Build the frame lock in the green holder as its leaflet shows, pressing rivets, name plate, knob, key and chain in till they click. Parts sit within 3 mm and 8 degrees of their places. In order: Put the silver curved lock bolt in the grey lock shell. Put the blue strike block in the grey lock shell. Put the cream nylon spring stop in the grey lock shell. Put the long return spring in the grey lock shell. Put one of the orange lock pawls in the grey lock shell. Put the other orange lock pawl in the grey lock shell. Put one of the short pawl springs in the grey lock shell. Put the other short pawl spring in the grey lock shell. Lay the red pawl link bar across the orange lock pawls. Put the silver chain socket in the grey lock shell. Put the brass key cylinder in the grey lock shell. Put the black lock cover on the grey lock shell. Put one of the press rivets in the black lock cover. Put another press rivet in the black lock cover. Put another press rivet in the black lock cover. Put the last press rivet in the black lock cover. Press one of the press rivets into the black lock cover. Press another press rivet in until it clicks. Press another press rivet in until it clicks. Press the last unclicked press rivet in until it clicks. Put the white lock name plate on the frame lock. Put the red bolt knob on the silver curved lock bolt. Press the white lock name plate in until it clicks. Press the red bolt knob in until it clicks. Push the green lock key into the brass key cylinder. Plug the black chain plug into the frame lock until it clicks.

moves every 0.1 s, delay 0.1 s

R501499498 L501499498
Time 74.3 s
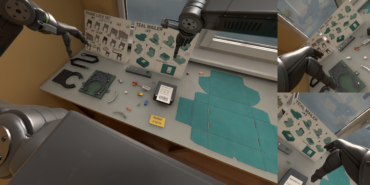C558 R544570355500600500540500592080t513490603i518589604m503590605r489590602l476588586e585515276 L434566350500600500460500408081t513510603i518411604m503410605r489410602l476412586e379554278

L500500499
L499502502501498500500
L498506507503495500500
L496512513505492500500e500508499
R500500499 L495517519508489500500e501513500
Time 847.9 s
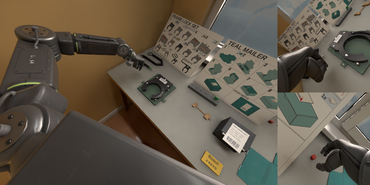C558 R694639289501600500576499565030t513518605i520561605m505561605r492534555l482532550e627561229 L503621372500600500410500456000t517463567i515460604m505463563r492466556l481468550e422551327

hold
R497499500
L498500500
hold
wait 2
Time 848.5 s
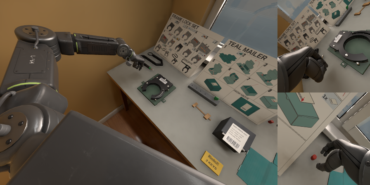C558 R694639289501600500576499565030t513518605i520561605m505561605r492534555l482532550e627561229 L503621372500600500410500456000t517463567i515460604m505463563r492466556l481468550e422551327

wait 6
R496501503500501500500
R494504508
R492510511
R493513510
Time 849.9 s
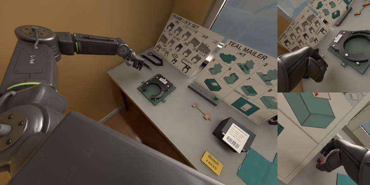C558 R692644293500600500576500565030t513518605i520561605m505561605r492534555l482532550e626565233 L503621372500600500410500456000t517463567i515460604m505463563r492466556l481468550e421551327

R498500499
hold
hold
hold
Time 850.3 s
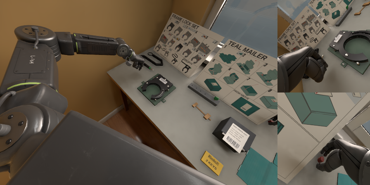C558 R692645293500600500576500565030t513518605i520561605m505561605r492534555l482532550e625565233 L503621372500600500410500456000t517463567i515460604m505463563r492466556l481468550e422551327

Rt500506499i500496500m500495500
hold
Rt500506500m500495500
Ri500496500m500495500
Rt500503500i500496500m500495500
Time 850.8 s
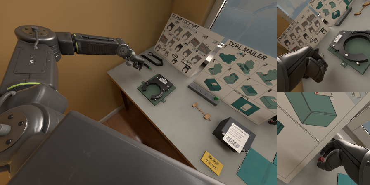C558 R692645293500600500576500565020t513524604i520557605m505556605r492534555l482532550e625565233 L503621372500600500410500456000t517463567i515460604m505463563r492466556l481468550e422551327

Rt500504500m500495500
Rt500505500i500496500m500495500
Ri500496500m500495500
Rt499499500m500500499
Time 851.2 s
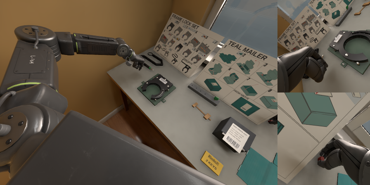C558 R692645293500600500576500565012t513527605i520552605m505551606r492534555l482532550e625565233 L503621372500600500410500456000t517463567i515460604m505463563r492466556l481468550e422551327

Ri500496500m500501499
Ri500496500
Ri500496500
Rt500502499i500498500
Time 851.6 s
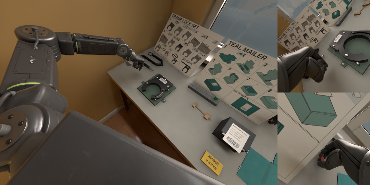C558 R692645293500600500576500565012t512525605i520548605m505551605r492534555l482532550e625565233 L503621372500600500410500456000t517463567i515460604m505463563r492466556l481468550e422551327

Rt501508498i499499499m500498499
Rt501511497i499498499m500496499r500500497l500500498
Ri499497499
Rt501509497i499495498m500496498l501500498
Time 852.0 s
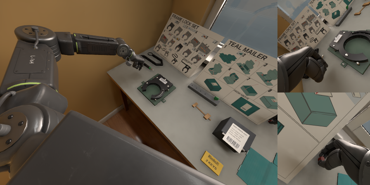C558 R692645293500600500576500565009t513528604i520548605m505551605r492534554l482533549e625565233 L503621372500600500410500456000t517463567i515460604m505463563r492466556l481468550e422551327

Rt501511497i498493498m500495498r499500498l501501498
Ri498493497m500494497r499500498
Rr500500498l500500498
Rr500500498l500500498
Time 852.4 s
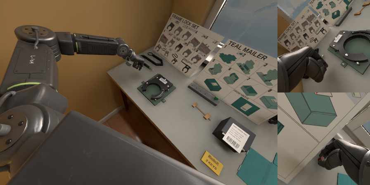C558 R692645293500600500576500565008t512528604i520548605m506551605r491534551l483533547e625565233 L503621372500600500410500456000t517463567i515460604m505463563r492466556l481468550e422551327

Rt502512496i499495498m499495498r500500498
R499498499
R499494498r500501498l500501498
R498488496
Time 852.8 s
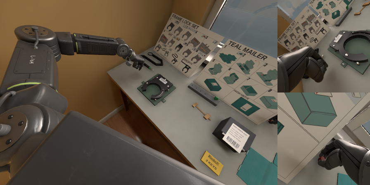C558 R692645293500600500576500565008t513528604i520548605m505550604r492534549l482533545e625565233 L503621372500600500410500456000t517463567i515460604m505463563r492466556l481468550e422551327

R495479492
R490471486e509475470
R478464480t501511497i499494498r500501499l500501499e509472451
R467459476t501513496i499493498m500494498e506475438
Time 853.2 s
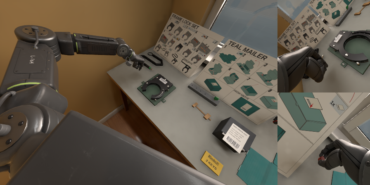C558 R690638290500600500576500565008t513528604i520548605m505550604r492535548l482534543e627560228 L503621372500600500410500456000t517463567i515460604m505463563r492466556l481468550e421551327

R454459479t501514495i499492497m500493497
R445462486t501516494i498491496
R438469497m500492496
R435475506i498492497
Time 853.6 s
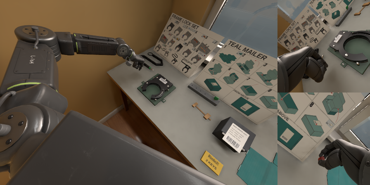C558 R675625285501600500576499565007t512529604i520547605m505551605r492536547l482535542e628552208 L503621372500600500410500456000t517463567i515460604m505463563r492466556l481468550e421551327

R433481513
R433486518
R434491523
R435495527e504494528 Le501500501
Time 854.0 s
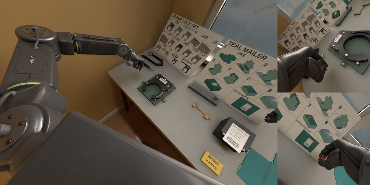C558 R654619289501600500576499565007t512529604i520547605m505550605r492536547l482535542e628552201 L503621372500600500410500456000t517463567i515460604m505463563r492466556l481468550e422551327

R436498530e503494537
R436499531e503493544
R436500531e501495549
R436500531e499495552 Le503497500
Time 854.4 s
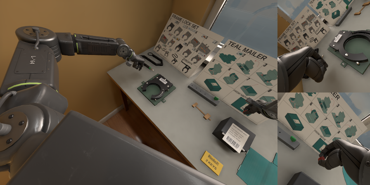C558 R632619299501600500576499565007t512529604i520547605m505551605r492536547l482535542e629550211 L503621372500600500410499456000t517463567i515460604m505463563r492466556l481468550e422552327

R437500530e495495556
R437500530e491493560
R437500530e487495561
R436500531e480492566
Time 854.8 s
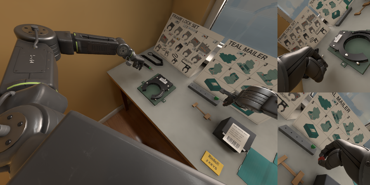C558 R611619310501600500576499565007t512529604i520547605m505551605r492536547l482535542e628548229 L503621372500600500410500456000t517463567i515460604m505463563r492466556l481468550e422550327

R437500531e473489568
R437500531e466481568
R437499530500500501500e458475567
R438499530e451476564 L500499498
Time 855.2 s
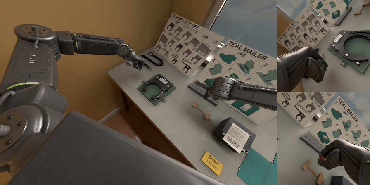C558 R590619320500600500576500565007t512529604i520547605m505551605r492536547l482535542e620544251 L503621372500600500410500456000t517463567i515460604m505463563r492466556l481468550e422550327

R438499530e446478559
R438501530500500500500e440482555
R438505529e439491549
R439509528e442503542
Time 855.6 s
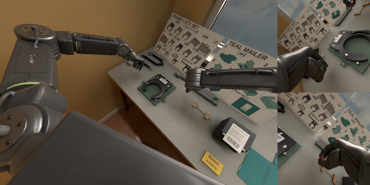C558 R569620331500600499576500564007t512529604i520547605m505551605r492536547l482535542e603536271 L503621372500600500410500456000t517463567i515460604m505463563r492466556l481468550e422550327

R444515524e449514534
R451519520
R461521515
R470521512
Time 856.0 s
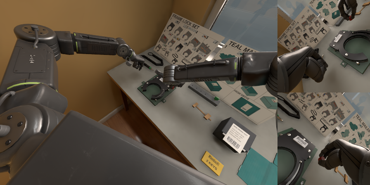C558 R551625339500600499577500564007t512529604i520547605m505551605r492536547l482535542e585539284 L503621372500600500410500456000t517463567i515460604m505463563r492466556l481468550e422550327

R481518508
R490514504
R497508501
Rt500510497i499495498m500494497
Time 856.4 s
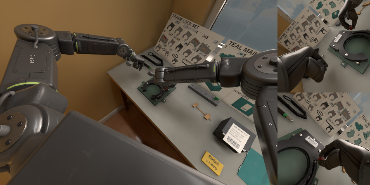C558 R544631342500600499576500565007t512529604i520547605m505551605r492536547l482535542e577546288 L503621372500600500410500456000t517463567i515460604m505463563r492466556l481468550e422550327

hold
hold
Rm499494498
R500500499
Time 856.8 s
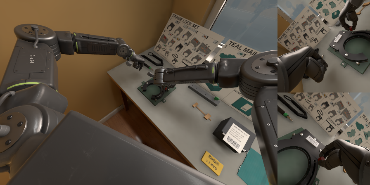C558 R544632342500600500576500565008t512528604i520547605m505550604r492536547l482535542e577547288 L503621372500600500410500456000t517463567i515460604m505463563r492466556l481468550e422550327

hold
hold
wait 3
R502499498
R503500498
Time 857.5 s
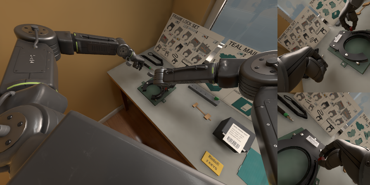C558 R544632342500600500576500565008t512528604i520547605m504550605r492536547l482535542e577547288 L503621372500600500410500456000t517463567i515460604m505463563r492466556l481468550e422550327

hold
hold
hold
R500499499
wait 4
R497500499
R493501499e495506502
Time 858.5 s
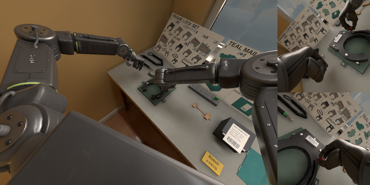C558 R545632342500600500576500565008t512528604i520547605m504550605r492536547l482535542e577547288 L503621372500600500410500456000t517463567i515460604m505463563r492466556l481468550e422550327

R491503499e496512502
R492504498e499515501
R495505498e499512501
R498504498
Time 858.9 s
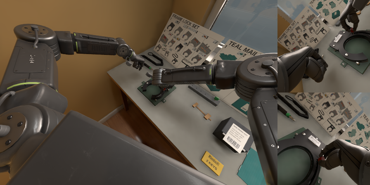C558 R542633342500600500576500565008t512528604i520547605m504550605r492536547l482535542e576549288 L503621372500600500410500456000t517463567i515460604m505463563r492466556l481468550e422550327

hold
Rt502511496m500494497
R501501499t502513496i499494498m500493497
Rt502515495m500492496
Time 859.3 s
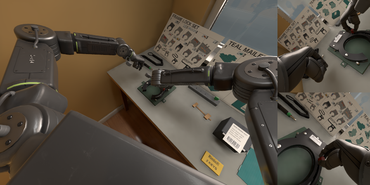C558 R541634342500600500576500565008t512528604i520547605m504550605r492536547l482535542e576551289 L503621372500600500410500456000t517463567i515460604m505463563r492466556l481468550e422550327

Ri498493497
hold
R500501499t502516495
R499500499
